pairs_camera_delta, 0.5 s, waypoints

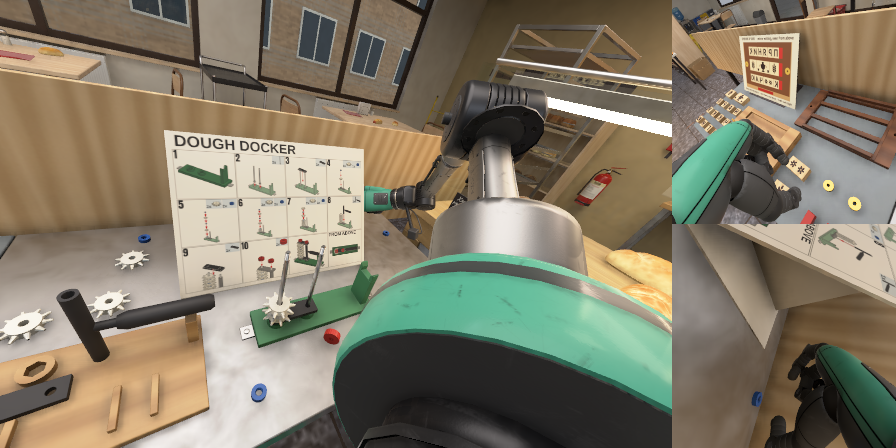R 74 -44 785, -32 13 94, -95 -10 -31, 29, tips 16 17 107, 16 77 107, 6 43 74, -10 40 66, -21 39 60. L -489 45 -16, -22 64 74, 97 23 9, 17, tips 15 -25 124, 15 -70 126, 6 -43 74, -10 -40 66, -21 -39 59. Base. Head -59 25. Camera 426, 24 -81 -54

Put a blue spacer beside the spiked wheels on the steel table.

R: position x=-21 y=+8 z=+38 rotation rx=+0.2 ry=-0.2 rz=-0.2 grip=+1 thumb thumb_x=-1 thumb_y=-1 thumb_z=+0 index index_x=+0 index_y=+0 index_z=+0 middle middle_x=+0 middle_y=+0 middle_z=+0 ring ring_x=+0 ring_y=+0 ring_z=+0 little little_x=+0 little_y=+0 little_z=+0 | L: position x=-1 y=+0 z=+1 grip=-1 thumb thumb_x=+0 thumb_y=+1 thumb_z=+0 index index_x=+0 index_y=+0 index_z=+0 middle middle_x=+0 middle_y=+0 middle_z=+0 ring ring_x=+0 ring_y=+0 ring_z=-1 little little_x=+0 little_y=+0 little_z=+0 | base forward=+0 left=+0 turn_left=+0.1
